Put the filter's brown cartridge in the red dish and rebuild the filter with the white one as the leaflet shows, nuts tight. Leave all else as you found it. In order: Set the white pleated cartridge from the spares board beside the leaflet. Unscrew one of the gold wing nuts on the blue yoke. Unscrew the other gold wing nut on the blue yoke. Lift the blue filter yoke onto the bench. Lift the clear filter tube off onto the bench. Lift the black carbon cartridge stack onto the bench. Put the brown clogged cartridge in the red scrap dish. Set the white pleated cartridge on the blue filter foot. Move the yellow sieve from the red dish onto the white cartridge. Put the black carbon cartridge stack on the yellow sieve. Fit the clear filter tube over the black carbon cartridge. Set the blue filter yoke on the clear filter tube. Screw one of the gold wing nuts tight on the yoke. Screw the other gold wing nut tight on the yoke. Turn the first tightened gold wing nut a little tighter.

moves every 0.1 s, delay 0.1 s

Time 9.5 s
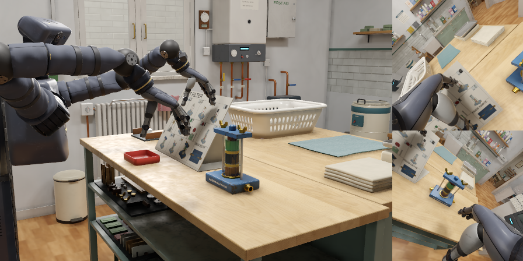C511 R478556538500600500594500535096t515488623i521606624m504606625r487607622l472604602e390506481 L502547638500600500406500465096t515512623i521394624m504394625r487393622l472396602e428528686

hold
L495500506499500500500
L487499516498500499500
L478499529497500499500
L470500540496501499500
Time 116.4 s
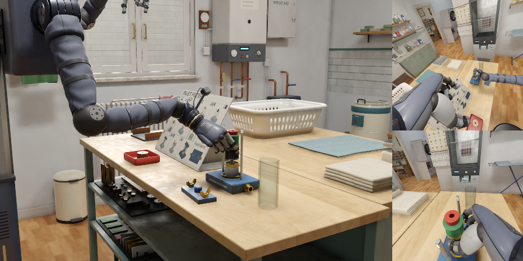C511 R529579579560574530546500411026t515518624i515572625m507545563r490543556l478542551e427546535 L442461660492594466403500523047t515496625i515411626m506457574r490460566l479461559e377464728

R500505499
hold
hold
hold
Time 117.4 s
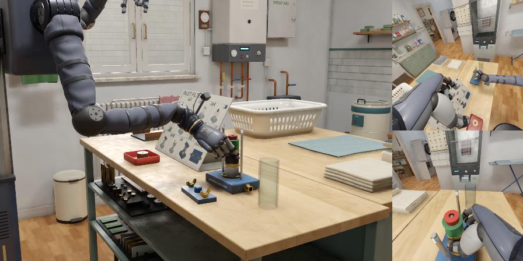C511 R529583579560574530546500411029t516516624i515575625m507545563r490543556l478542551e426547536 L442461660492594466403500523047t515496625i515411626m506457574r490460566l479461559e377464728

R492491496t499494500i500508500m500499507r501497503l500500503
R484484492t499496500m500498507r500498506l500499503
R478479489i500503500m500499507r500499504l501497504
R478476486499499501500m500500505l501498505e488493477
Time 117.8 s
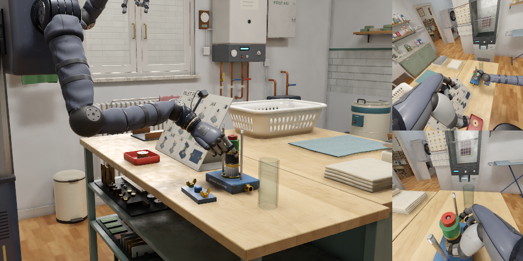C511 R526579578560574530546500411039t515509624i515583625m507543569r490540559l478541554e424546533 L443461660492594466403500523047t515496625i515411626m506457574r490460566l479461559e377464728

R487475481497494505500r500500502l500500503e499484469
R501475475494488510500r500500502l500501503e512474463
R515476468492484513500r500500502l501500502e522464460
R524476463490482514500r500500502l501500501e528457461
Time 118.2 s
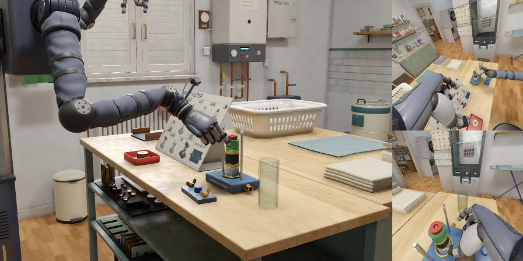C511 R520569569551580532553499415040t515509624i515584625m507543573r490540563l478540558e423540520 L442461660492594466403500523047t515496625i515411626m506457574r490460566l479461559e377464728

R529479461489482513500m500500501r500500502l501500501e530454466
R532483461488482512500r500500502e530454474
R535489462487482512500e530457484
R537494464486482511500e531462493
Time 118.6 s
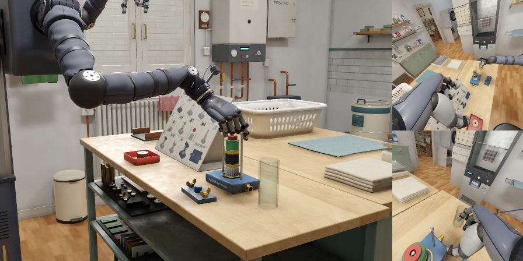C511 R531561553526592528574499433040t515509624i515584625m507543574r490540565l479539560e436521506 L442461660492594466403500523047t515496625i515411626m506457574r490460566l479461559e377464728

R536501467486483509500
R533506470487484508500
R526510477488486506500
R519513485489488504500
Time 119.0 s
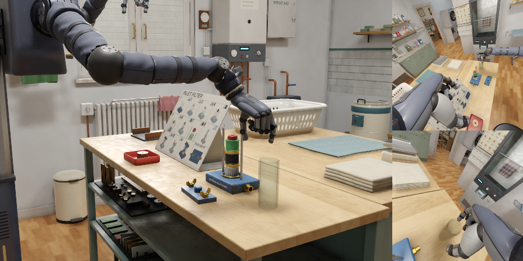C511 R547561536505599510590500457040t515509624i515584625m507543574r490540566l479539560e450507507 L443461660492594466403500523047t515496625i515411626m506457574r490460566l479461559e377464728

R511513493492491503500
R505510498495494501500
R501506500497497500500
hold
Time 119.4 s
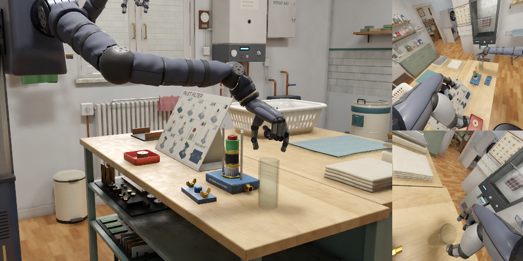C511 R551566532500600501595500468040t515509624i515584625m507543574r490540566l479539560e453509510 L442461660492594466403500523047t515496625i515411626m506457574r490460566l479461559e377464728

R500500500
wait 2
Rt500498501i501504501m499500504
Rt500492501i503510501m499502521
Rt500484500i505517500m498523542
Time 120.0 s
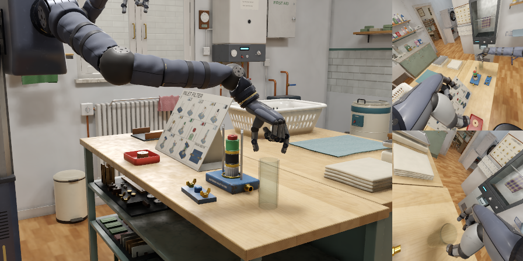C511 R551566532500600500595500468041t515508624i515585626m506543575r490540566l479539560e453509511 L442461660492594466403500523047t515496625i515411626m506457574r490460566l479461559e377464728

Rt500482498i506517498m500555545
Ri506511498m500554529
Rm502541509
Rm501518500
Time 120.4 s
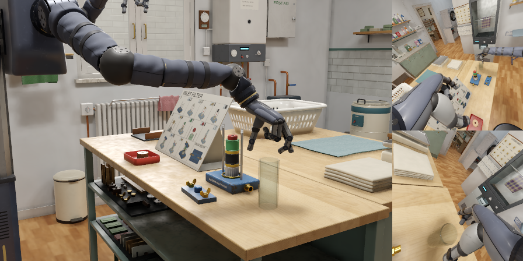C511 R551566532500600500595500468095t515489623i523604625m505594626r490540566l479539560e453509511 L442461660492594466403500523047t515496625i515411626m506457574r490460566l479461559e377464728

hold
Rt500499500
R500502500t500509501i500495501m500495500
R499509501t500516501i500488501m500488500
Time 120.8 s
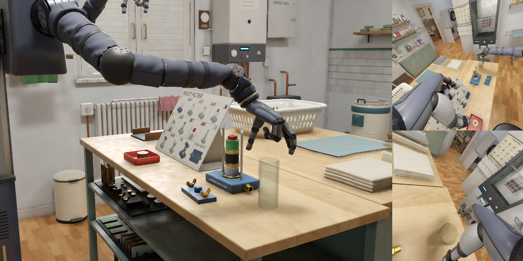C511 R551566532500600500595500468096t515488623i524605624m506606625r490540566l479539560e453509511 L442461660492594466403500523047t515496625i515411626m506457574r490460566l479461559e377464728

R499516501t500514501i500487501
R499520501i500489500m500489500
R499520502t500507501i500490500m500488500
R499516501t500507499i500490500m500488500
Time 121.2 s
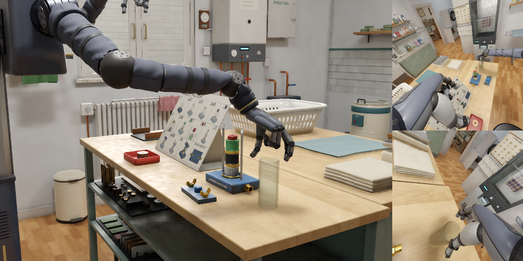C511 R551573533500600500595500468072t515504627i524590626m506592625r490540566l479539560e452513513 L442461660492594466403500523047t515496625i515411626m506457574r490460566l479461559e377464728

R500511501t500500498i500489500m500488500
R500505500500500500500t500505499i500490500m500490500
R499502500t500508500i500495500m500495500
Rt500510500i500496500m500496500
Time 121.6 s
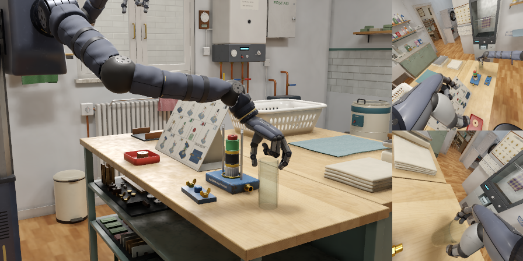C511 R551577533500600500595500468056t515508625i524579626m506579626r490540566l479539560e452515514 L442461660492594466403500523047t515496625i515411626m506457574r490460566l479461559e377464728

Rt500503500i500496499m500497499
R500500500t501512498i499490498m500490497r500500498l500500498
Rt502523496i498485497m500486496r500500497
R500498500t502527495m500487496l501500497
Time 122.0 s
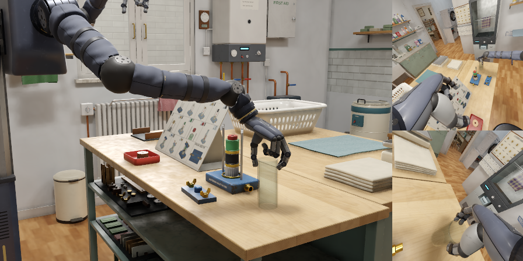C511 R551577533500600500595500468051t515510625i524576625m506576625r490540566l479539559e452515514 L442461660492594466403500523047t515496625i515411626m506457574r490460566l479461559e377464728

R500488500t502529495i498485497m500485496r500500497
R499476502500498500500r500500497l501500498
R496462505500496500500l500500498
R493453510500495500500i499485497r500500497l500500498
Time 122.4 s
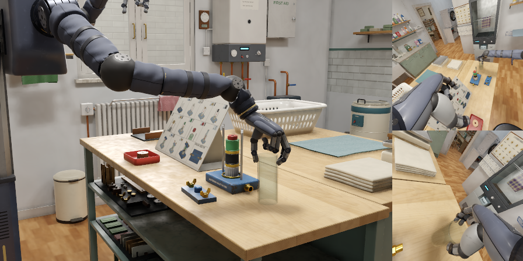C511 R551573533500600500595500469049t515511624i524575625m506575625r490540562l479540556e452512512 L443461660492594466403500523047t515496625i515411626m506457574r490460566l479461559e377464728

R491448514500494500500e500470483
R489448518500493500500m500486496r500501497l500501498e501469485
R488449522500492501500e501471488
R487451525501492501500
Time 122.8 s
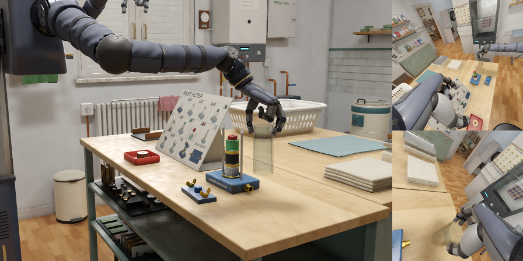C511 R547549540501600499598499479049t515511624i525574625m506575625r490541558l479540554e452497504 L442461660492594466403500523047t515496625i515411626m506457574r490460566l479461559e377464728

R486452527501491500500r500501498l500501498
R484455530500491500500
R483460535500490501500
R482466540500488501500r499501499
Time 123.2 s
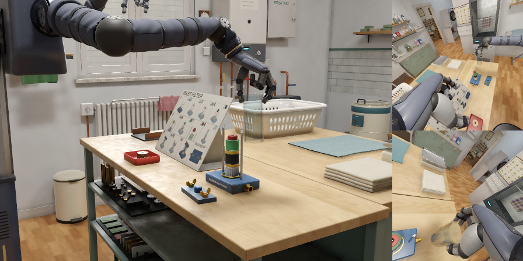C511 R540529553501600499600499492049t515511624i525574625m506575625r490542556l478541552e454490503 L442461660492594466403500523047t515496625i515411626m506457574r490460566l479461559e377464728

R481476545501487500500
R481488547501486500500
R483503543500486501500
R487514535500488501500
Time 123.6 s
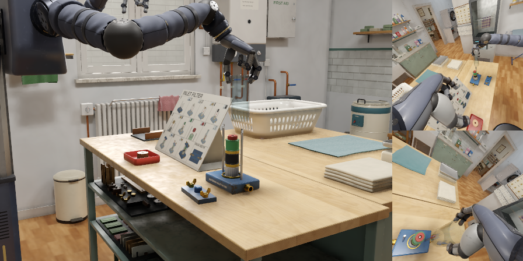C511 R532521572500600500599500512049t515511624i525574625m506575625r490542556l478541551e459496509 L442461660492594466403500523047t515496625i515411626m506457574r490460566l479461559e377464728

R493520522500491500500
R497521510501495500500
R499518502501498500500
R499514500
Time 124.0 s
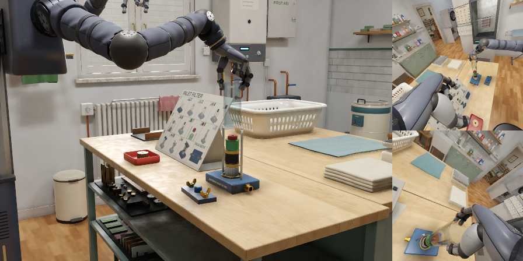C511 R529528580500600500597500523049t515511624i525574625m506575625r490542556l478541551e459500511 L443461660492594466403500523047t515496625i515411626m506457574r490460566l479461559e377464728

R499507500
hold
R500499500
hold
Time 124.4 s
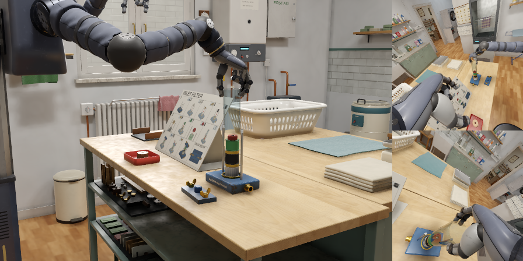C511 R529532580500600500597500524049t515511624i525574625m506575625r490542556l478541551e458501511 L442461660492594466403500523047t515496625i515411626m506457574r490460566l479461559e377464728

hold
hold
hold
R501502501499500501500
R502505501
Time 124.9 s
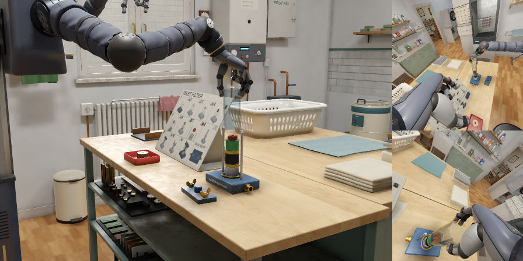C511 R529533580499600500597501524049t515511624i525574625m506575625r490542556l478541551e458501511 L442461660492594466403500523047t515496625i515411626m506457574r490460566l479461559e377464728

R501508501499500501500
R500511500
R500515500
R500519500
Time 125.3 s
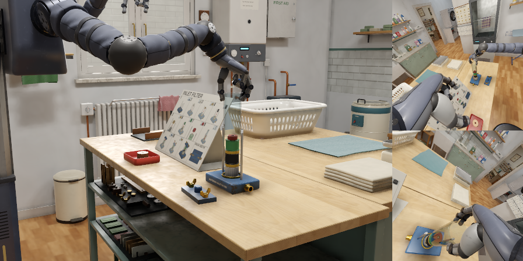C511 R530537580498600499597502524049t515511624i525574625m506575625r490542556l478541551e458503512 L442461660492594466403500523047t515496625i515411626m506457574r490460566l479461559e377464728

R499525500
R499529500
R500532500
R500533500
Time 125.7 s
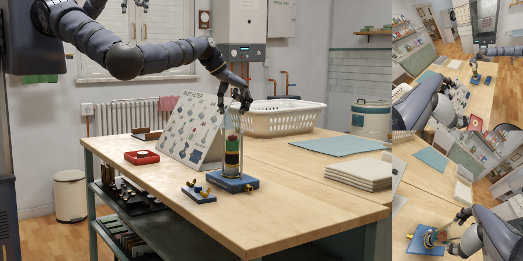C511 R530548580498600499597502524049t515511624i525574625m506575625r490542556l478541551e456506512 L442461660492594466403500523047t515496625i515411626m506457574r490460566l479461559e377464728

R499532500
R499529500
R500524500
R500517500
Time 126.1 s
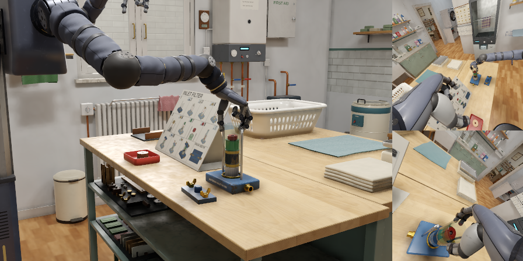C511 R530562580498600499597502524049t515511624i525574625m506575625r490542556l478541551e454512514 L442461660492594466403500523047t515496625i515411626m506457574r490460566l479461559e377464728

R500511500
R499506500
hold
R500500500
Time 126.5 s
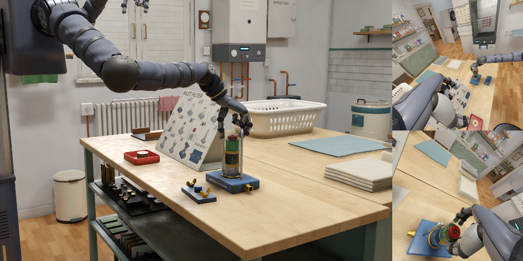C511 R530566580498600499597502524049t515511624i525574625m506575625r490542556l478541551e453514514 L442461660492594466403500523047t515496625i515411626m506457574r490460566l479461559e377464728

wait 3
R499500500
R499501501
R499503501
R499504500500499500500
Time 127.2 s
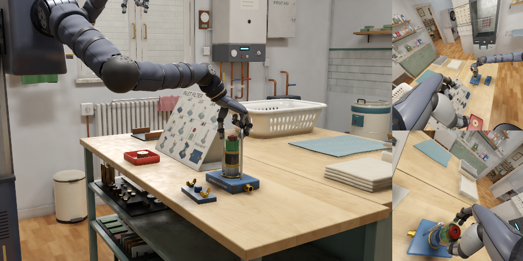C511 R530567580498600499597502524049t515511624i525574625m506575625r490542556l478541551e453515515 L442461660492594466403500523047t515496625i515411626m506457574r490460566l479461559e377464728

R500503500500496500500
R500501500500493500500
R499501500500491500500
R499501500500491500500
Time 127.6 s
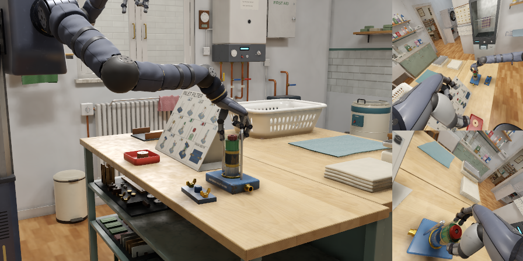C511 R530568580499600499596502529049t515511624i525574625m506575625r490542556l478541551e453514514 L442461660492594466403500523047t515496625i515411626m506457574r490460566l479461559e377464728

R499502501500491500500
R500502501500492500500
R500503500500495500500
R499505500
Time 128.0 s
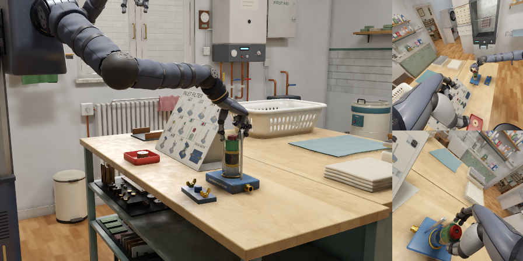C511 R530568581499600498591501542049t516511625i524574625m506575625r490542556l478541551e453512513 L442461660492594466403500523047t515496625i515411626m506457574r490460566l479461559e377464728

hold
R499505500
hold
hold
hold
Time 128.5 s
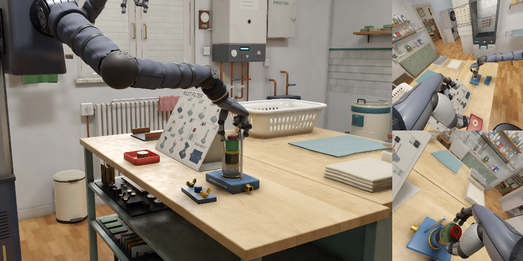C511 R530568581500600499591501542049t516511624i524574625m506575625r490542556l478541551e453512513 L442461660492594466403500523047t515496625i515411626m506457574r490460566l479461559e377464728

R498505501
R498505502500501500500
R499506501500505500500
R499506500500510501500
R499506500500513501500
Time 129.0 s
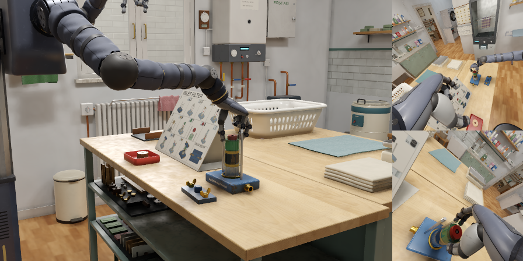C511 R530568581500600499593501538049t515511624i524574625m506575625r490542556l478541551e453513513 L442461660492594466403500523047t515496625i515411626m506457574r490460566l479461559e377464728

R499506501500513500500
R499508501499508500500
R499509501
R499509500500501501500t508529495i497486497r500501500
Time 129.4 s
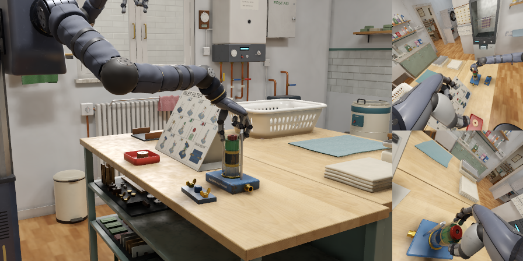C511 R530568581500600498597501524049t510511624i525574625m506575625r490542556l478541551e452516515 L442461660492594466403500523047t515496625i515411626m506457574r490460566l479461559e377464728

hold
hold
Rt510529495
hold
hold
